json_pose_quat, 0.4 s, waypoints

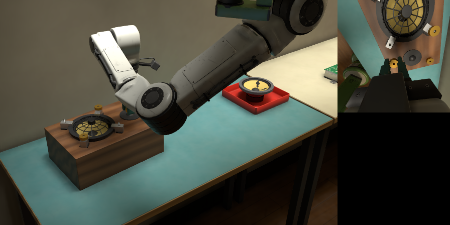R 770 -80 991, 0 0 -100, 75 -66 0, 23. Base. Camera 329 967 1650, 25 -82 -51, -96 -29 0
{"arm": {"position": [0.770, -0.080, 0.991], "rotation": [0.000, 0.912, 0.411, 0.000], "gripper": 0.023}, "base": [0.000, 0.000, 0.000]}

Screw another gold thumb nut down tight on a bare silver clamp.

{"arm": {"position": [0.792, -0.049, 0.978], "rotation": [0.001, 0.647, 0.763, -0.002], "gripper": 0.013}}
